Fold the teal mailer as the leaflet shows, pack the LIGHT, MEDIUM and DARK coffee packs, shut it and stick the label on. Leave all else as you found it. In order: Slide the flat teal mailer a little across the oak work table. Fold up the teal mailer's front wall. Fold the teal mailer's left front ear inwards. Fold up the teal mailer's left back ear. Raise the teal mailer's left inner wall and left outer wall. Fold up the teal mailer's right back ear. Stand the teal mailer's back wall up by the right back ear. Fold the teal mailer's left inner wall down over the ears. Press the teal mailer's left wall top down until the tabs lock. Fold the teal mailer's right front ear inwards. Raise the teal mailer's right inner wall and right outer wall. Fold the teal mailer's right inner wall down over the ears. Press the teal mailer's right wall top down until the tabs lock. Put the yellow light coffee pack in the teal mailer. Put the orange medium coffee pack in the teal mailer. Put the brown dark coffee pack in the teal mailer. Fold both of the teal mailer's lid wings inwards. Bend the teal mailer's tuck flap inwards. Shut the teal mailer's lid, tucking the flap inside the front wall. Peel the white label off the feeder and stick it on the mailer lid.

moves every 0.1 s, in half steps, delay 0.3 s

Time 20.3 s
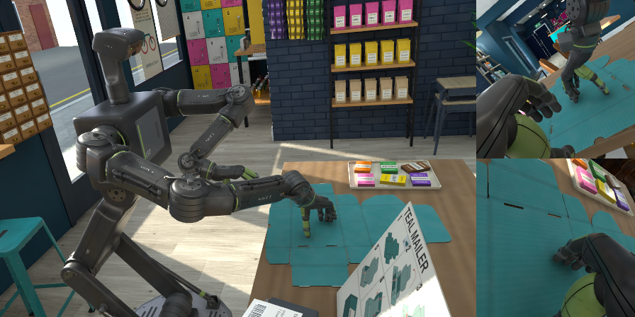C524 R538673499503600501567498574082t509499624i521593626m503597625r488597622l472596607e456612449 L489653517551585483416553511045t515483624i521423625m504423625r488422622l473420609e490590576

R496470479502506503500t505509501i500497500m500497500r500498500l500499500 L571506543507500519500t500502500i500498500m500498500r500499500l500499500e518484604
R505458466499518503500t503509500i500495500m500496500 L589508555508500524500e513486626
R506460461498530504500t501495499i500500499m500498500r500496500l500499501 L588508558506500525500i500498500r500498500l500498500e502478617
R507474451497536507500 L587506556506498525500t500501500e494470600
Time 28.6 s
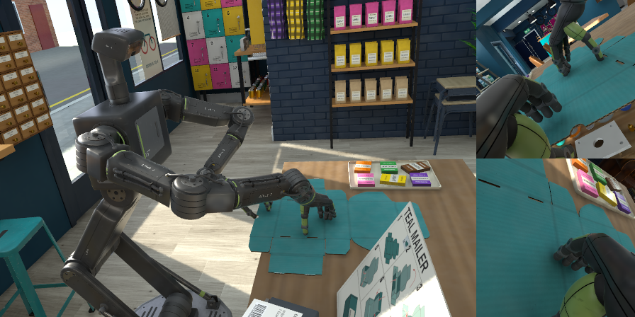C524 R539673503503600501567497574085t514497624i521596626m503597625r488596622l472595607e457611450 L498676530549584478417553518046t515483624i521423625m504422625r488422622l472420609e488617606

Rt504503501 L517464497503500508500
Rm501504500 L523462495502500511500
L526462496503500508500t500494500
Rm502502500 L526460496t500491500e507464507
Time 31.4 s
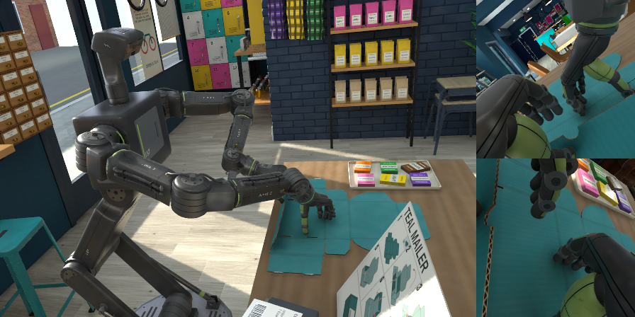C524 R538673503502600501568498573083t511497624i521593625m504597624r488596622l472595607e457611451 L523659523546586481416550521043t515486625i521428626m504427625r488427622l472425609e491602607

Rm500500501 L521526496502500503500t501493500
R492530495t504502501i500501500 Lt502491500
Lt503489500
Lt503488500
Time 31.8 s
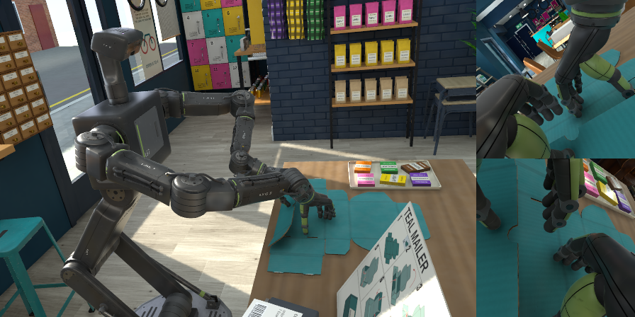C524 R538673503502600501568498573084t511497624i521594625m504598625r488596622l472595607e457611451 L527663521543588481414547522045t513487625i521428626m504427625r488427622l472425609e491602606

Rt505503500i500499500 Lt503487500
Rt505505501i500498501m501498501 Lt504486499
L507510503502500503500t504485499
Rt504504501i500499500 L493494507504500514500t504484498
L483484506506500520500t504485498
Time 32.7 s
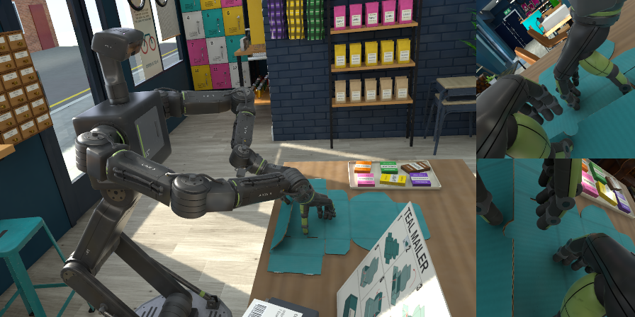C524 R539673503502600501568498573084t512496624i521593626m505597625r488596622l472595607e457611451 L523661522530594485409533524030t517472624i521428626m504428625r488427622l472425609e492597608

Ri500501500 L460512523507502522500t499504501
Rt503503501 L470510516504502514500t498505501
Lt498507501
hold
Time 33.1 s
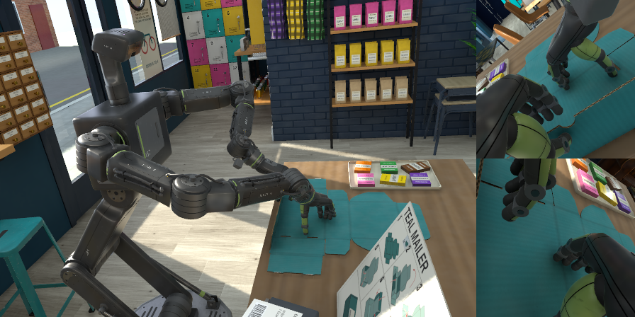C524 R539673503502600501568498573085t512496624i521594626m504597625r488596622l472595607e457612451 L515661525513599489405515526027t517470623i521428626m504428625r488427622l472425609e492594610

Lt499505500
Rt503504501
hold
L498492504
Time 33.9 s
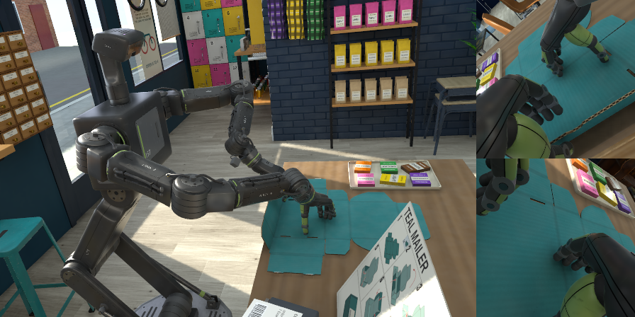C524 R539673504502600501568497573085t512496624i521595626m504596625r488596622l472595607e457612451 L511662528507599491404509527037t515479624i521428626m504428625r488427622l472425609e491593612

L485494571479502489500
L484504581478502488500
R490534495 L484514583476502489500e432528614
L484524581476502489500
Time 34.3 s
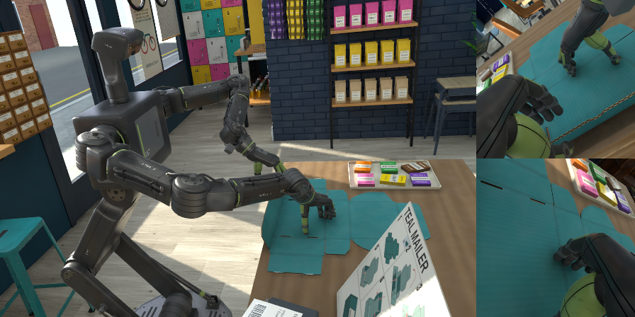C524 R539673504502600501568498573085t512496624i521595626m504596625r488596622l472595607e457611451 L508654538511598482405516526035t515478624i521429626m504428625r488427622l472426609e485591630

L486536572478500490500
L489544561482500490500
L491554546490502495500
L495554529
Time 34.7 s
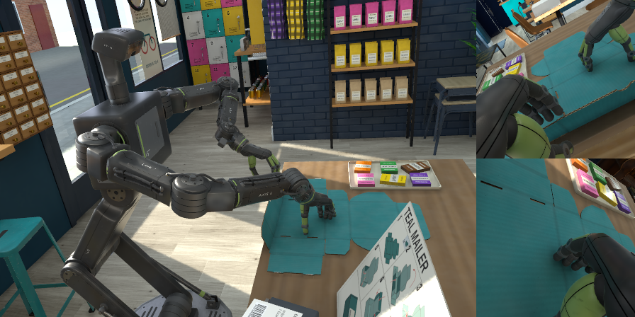C524 R539673504503600501568497573085t511495624i521595626m504596625r488596622l472595607e457612451 L505657553519593468407527524035t515478624i521429626m504428625r488427622l472426609e473596648

L499532513
L501510502
hold
hold
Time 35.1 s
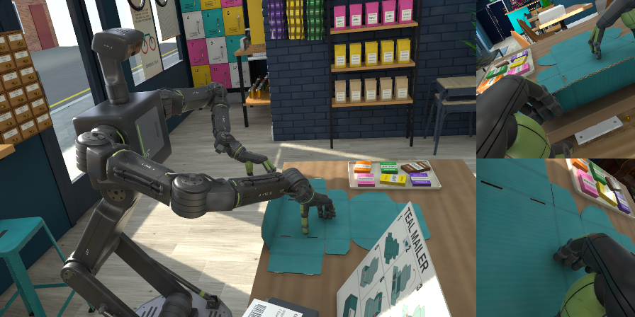C524 R539673504503600501568497573085t511495624i521595626m504596625r488596622l472595607e457612451 L503667564522589459408533522035t515478624i521429626m504428625r488427622l472426609e461603658

hold
hold
L504500495
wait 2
L501498497
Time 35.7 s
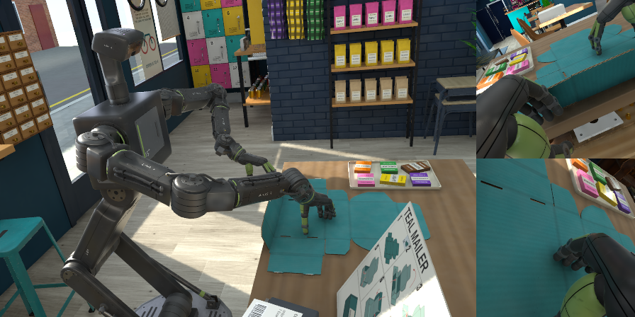C524 R539673504503600501568497573085t511495624i521595626m504596625r488596622l472595607e457612451 L503669564522589459408533522035t515478624i521429626m504428625r488427622l472426609e461604658

hold
Lt500502500i500497500m500498500r500498500l500497500
L503498498t500503500m500497500
L509498499t500502500
L510496501t500504500i500496500m500496500r500496500l500496500
L511496503t500502500i500498500m500498500r500498500l500498500e502490499
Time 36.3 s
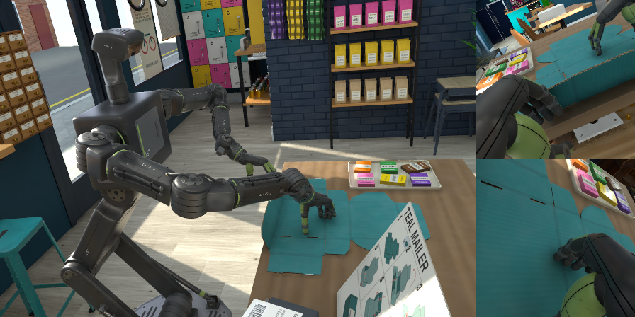C524 R539673504503600501568497573085t511495624i521595626m504596625r488596622l472595607e457612451 L503669564522589459408533522037t515479624i521427626m504428625r488426622l472425609e461604658

L511496503t500506500i500495500m500495500r500495500l500495500
L510498501t500502500i500499500m500498500r500499500l500499500
L510498501t500506500i500494500m500492500r500494500l500494500
L510496501t500501500i500499500m500496500r500498500l500499500
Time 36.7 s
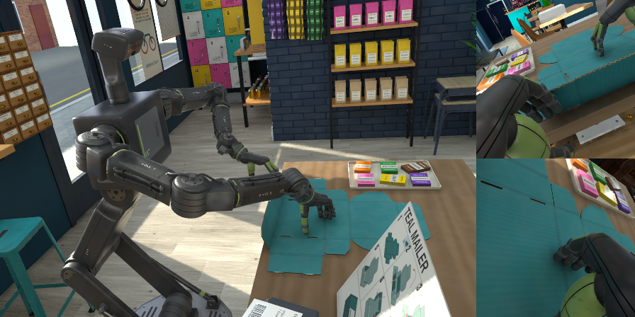C524 R539673504503600501568497573085t511495624i521595626m504596625r488596622l472595607e457611451 L505668565523589459408533522045t515483624i521423626m504424625r488423622l472421609e461602658

L513494499t500506500i500493500m500490500r500493500l501496500
L518494496t500502500i500498500m500494500r500498500
L525492487t500505500i500495500m500491500r500496500
L533488477t500502500i500499500m500495500r500499500l500498500
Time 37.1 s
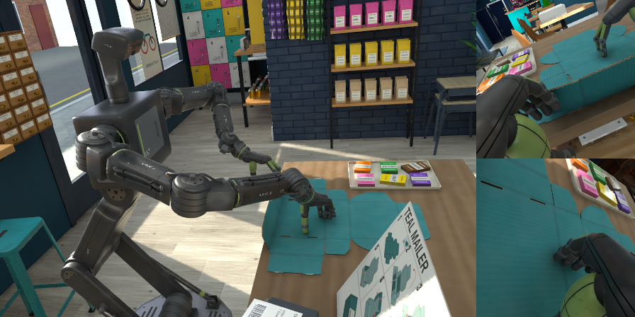C524 R539673504503600501568497573085t511495624i521595626m504596625r488596622l472595607e457611451 L507667566522589459408533522053t515487624i521420626m504419625r488419622l472417609e461602658

L534484467
L532486461t500499500i500501500r500501500l499500500
L525488456m500504500l500501500e537494465
L518488453i500499500
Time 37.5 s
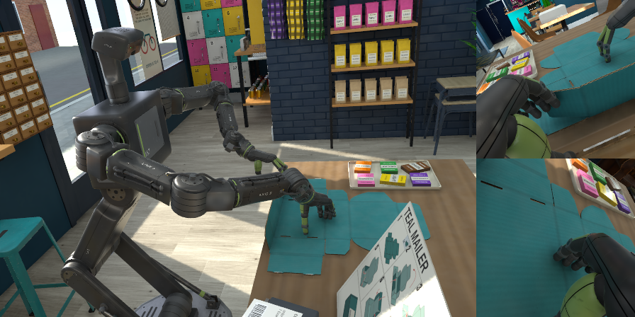C524 R539673504503600501568497573085t511495624i521595626m504596625r488596622l472595607e457611451 L513665563522589459408533522063t515491624i521416626m504411625r487415622l473414609e464601656

L509492466m500505500
L504496483m500503500
hold
hold
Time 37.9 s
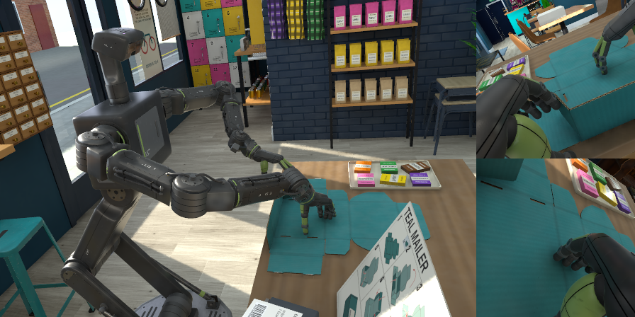C524 R539673504503600501568497573085t511495624i521595626m504596625r488596622l472595607e457611451 L517663554522589459408533522059t515490624i521418626m504414625r487416622l473414609e472600649

Lm500501500
hold
Li501498499
L499502498
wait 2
L510502486505500516500
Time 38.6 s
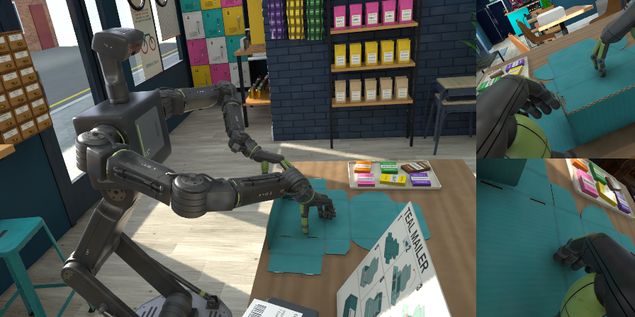C524 R539673504503600501568497573085t511495624i521595626m504596625r488596622l472595607e457611451 L517663553522589459408533522058t515490624i521418625m504417625r487416622l473414609e473600648

L517502475508500528500i500501501r500503500l500503500
L513498464507500522500t500494500i500504501m500502500
L503498463503500512500t501487499i500508500m500504499r500505500l500505500
L497498469t502476497i500512499m500507499r500504500e520490471
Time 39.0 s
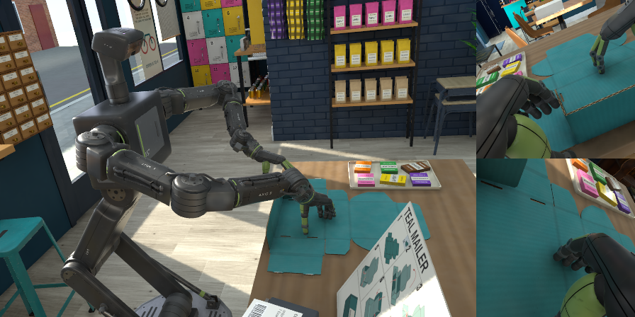C524 R539673504503600501568497573085t511495624i521595626m504596625r488596622l472595607e457612451 L518664551513591462405523522058t515490624i521417625m504417625r487416622l473415609e476597645

L496498474t502475495i500514498m500509499r500506500l500505500
L495500477t501478494i500514498m500509499r500507500l500507500
L496500479t502489497m500508499r500509500l500508500
L496498482t502495500m500506500r500509500l500509500
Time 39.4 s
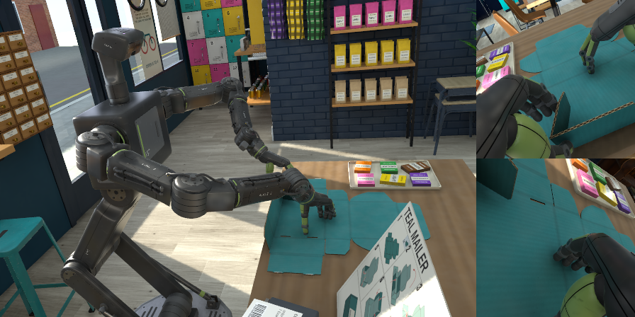C524 R539673504503600501568497573085t511495624i521595626m504596625r488596622l472595607e457611451 L518663546508592463404517523037t515475623i521426625m504422625r488421622l473420609e480595640

L494498483t502499501m500504500r500507500l500507500
L492498484t501500500i500501500
L493500485t501496499i500503500m500503500r500504500l500504500
L493500488t500499500i500501500m500501500
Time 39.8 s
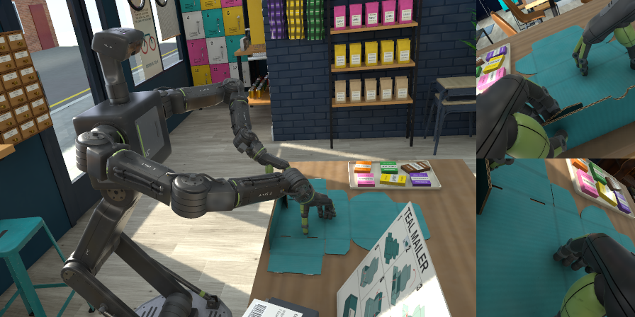C524 R539673504503600501568497573085t511495624i521595626m504596625r488596622l472595607e457611451 L517664542508593463404517523016t516464621i521437623m504431624r488431622l472429609e482596636

L494502490t500500501i500501501
L495502492t500498500i500501500
L493502493t501496499m500501500
L493500493i500502499
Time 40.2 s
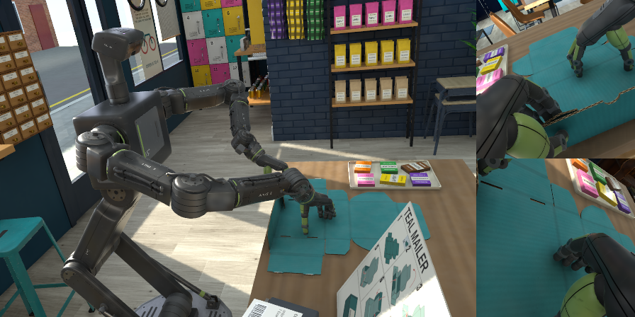C524 R539673504503600501568497573085t511495624i521595626m504596625r488596622l472595607e457611451 L515663540508592463404518523014t516465622i521438624m504434624r488436622l472434610e483597634

L493500493t501493498i500505499m500504500r500503500l500503500
L496500493
Lm500503500r500503500
Lt501494499i500505499m500503500r500502500l500502500
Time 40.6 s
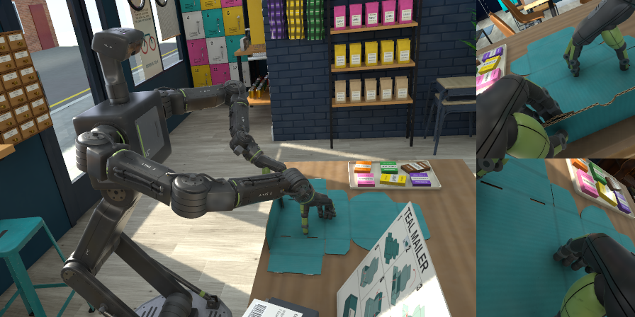C524 R539673504503600501568497573085t511495624i521595626m504596625r488596622l472595607e457611451 L514664538508592463404518523011t516463622i521439624m504435624r488437622l472435610e483597633

Lt502493498i500506499
L503500501r500502500l500502500
L507500503t501495499i500504499
L508500505t500498500i500501500r500500499l500499500
L509498506t499500500i500499500m500499500r500498500
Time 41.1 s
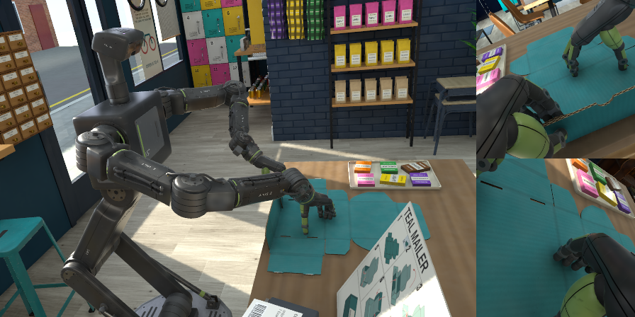C524 R539673504503600501568497573085t511495624i521595626m504596625r488596622l472595607e457611451 L514664538508592463404518523007t515461622i521440624m504439624r488440622l472438610e483598633

L508500509t499502500i500497500m500496500r500496500l500496500
L508500509t499499499i500500499m500499500r500499501l500499500
L508500509t499500499i500499499m500498500r500498500l500498500
L509498506t499508500i500493500m500493500r500490500l501491500
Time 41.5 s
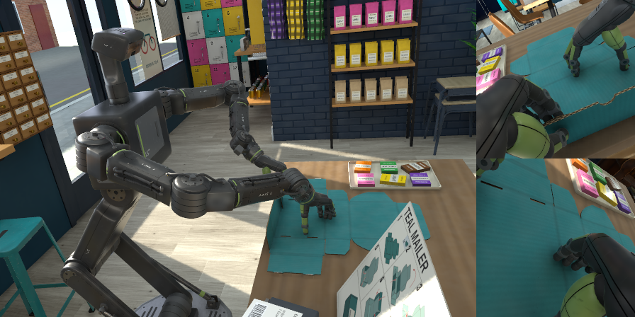C524 R539673504503600501568498573085t511495624i521595626m504596625r488596622l472595607e457611451 L514664539508592463404518523008t517462623i521440625m504440624r488441621l472438610e483597634

Lt498512501i500489501m500491501r500488500l500488500
Lt499514501i500488501l500491500
Lt499513501i500491501m500496501
L499500498t500506501
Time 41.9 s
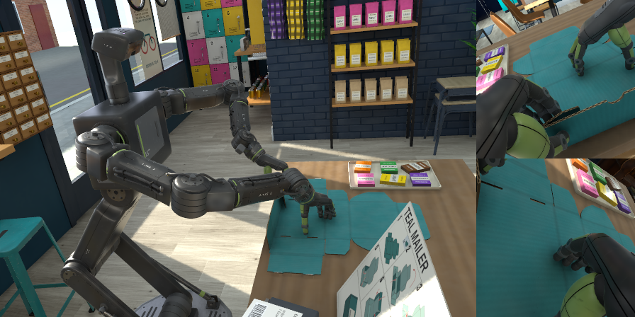C524 R539673504503600501568498573085t511495624i521595626m504596625r488596622l472595607e457611451 L516664541508592463404518523016t516467623i521436624m504436624r488437622l472435610e482597636

Lm500496500r500497500l500497500
L501500502i500501500
L505498504t501502500i500498500m500495500r500495499l500494500
L507494512m500496500e497484507
